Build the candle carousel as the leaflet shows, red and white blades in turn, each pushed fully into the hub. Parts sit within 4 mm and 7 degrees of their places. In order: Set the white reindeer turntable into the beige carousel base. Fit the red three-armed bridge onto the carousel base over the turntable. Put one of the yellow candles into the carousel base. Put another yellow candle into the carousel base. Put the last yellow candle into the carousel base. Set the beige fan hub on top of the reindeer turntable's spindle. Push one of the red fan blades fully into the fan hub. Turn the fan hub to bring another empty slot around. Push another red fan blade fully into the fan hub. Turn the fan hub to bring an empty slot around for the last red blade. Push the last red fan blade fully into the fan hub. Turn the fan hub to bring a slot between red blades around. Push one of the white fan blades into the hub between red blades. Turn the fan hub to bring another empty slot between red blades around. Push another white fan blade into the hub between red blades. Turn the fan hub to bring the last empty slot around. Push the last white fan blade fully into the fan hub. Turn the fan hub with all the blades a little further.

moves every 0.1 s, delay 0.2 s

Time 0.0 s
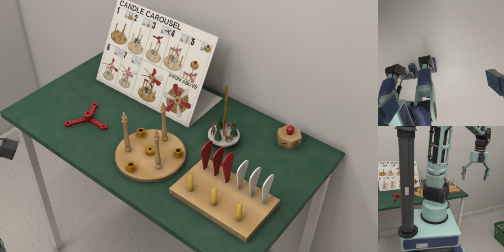C541 R411675389499600500557501418138e331584417

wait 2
Re498500495
Re497501491
hold
Re497501491
Re496501488
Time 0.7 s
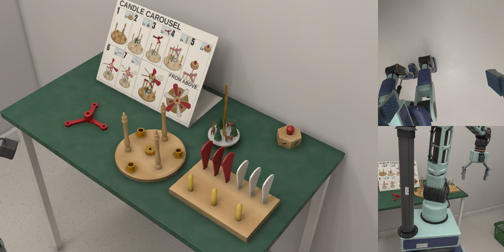C541 R411675389499600500558501418138e330585415

Re497501488
Re497502488
Re496502487
Re497502489
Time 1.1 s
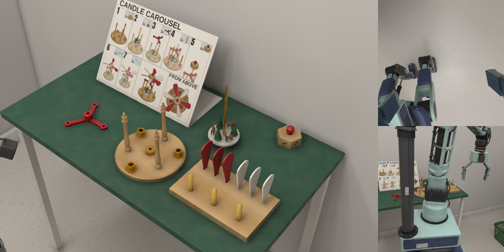C541 R411675389499600500558501418138e329585409

hold
hold
hold
B502499501
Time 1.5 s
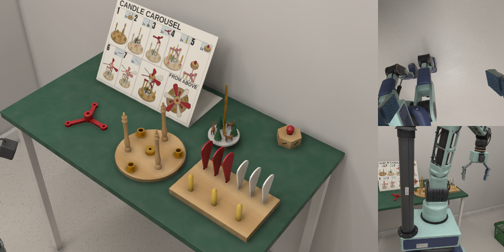C541 R411675389499600500558501418138e328586407

B505495502
B510491504
B516487507
B521483509
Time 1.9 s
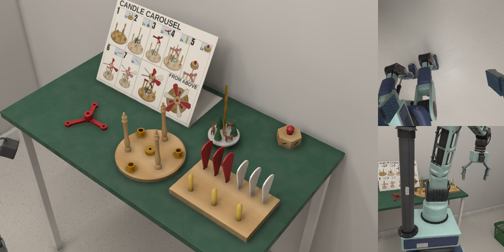C541 R414675389499600500558500419138e331586406

B525480510
B529476512
B533473514
B536470515
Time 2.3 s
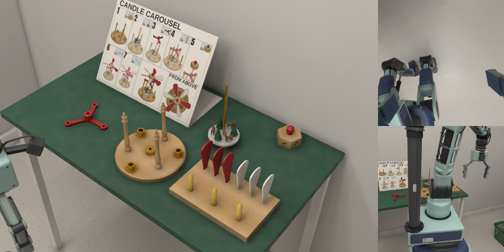C541 R426675391499600500560500420138e345586405

B539468516
B542466517
B544465518
B544465519
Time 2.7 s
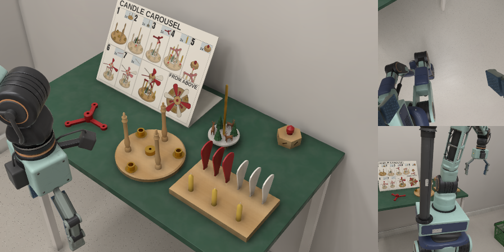C541 R449675394499600500564500423138e368586405

B545464520
B545464519
B545463518
B543464518
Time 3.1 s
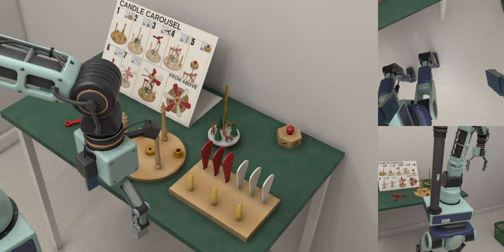C541 R479675400499600500569501428138e394586406

B542466518
B539468517
B537470515
B534472514
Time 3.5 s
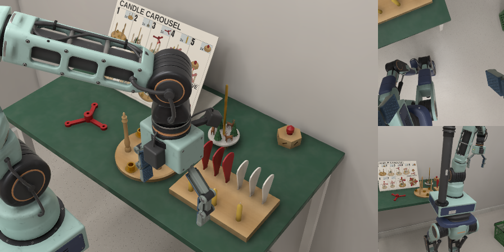C541 R501675406499600500572501431138e418586408

B531475513
B527478511
B523481510
B518485508
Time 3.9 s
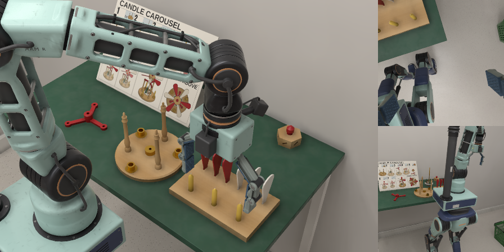C541 R520675412499600500575501434138e436586410

B513489505
B508494503
hold
hold
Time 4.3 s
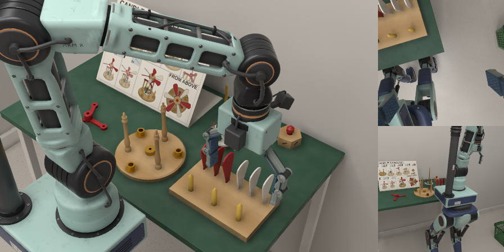C541 R529675415499600500577501436138e445586411

hold
hold
hold
hold
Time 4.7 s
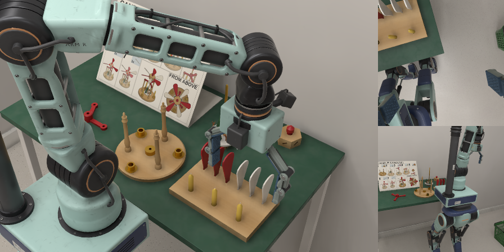C541 R529675416499600500577501436138e444586411

R502499503499500500500
R506496507498500499500
R511494513496500498500
R515493518494500497500e509497516
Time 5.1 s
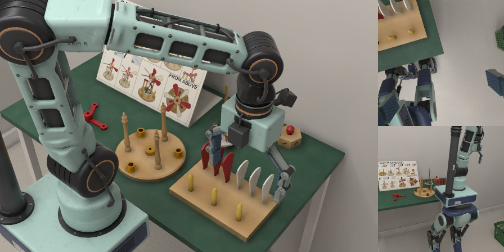C541 R531674417500600498577499436138e445585412

R518493525493500497500e512497521
R520493533493500497500e515498523
R521494541493499496500e517498525
R521497548494499495500e518499527
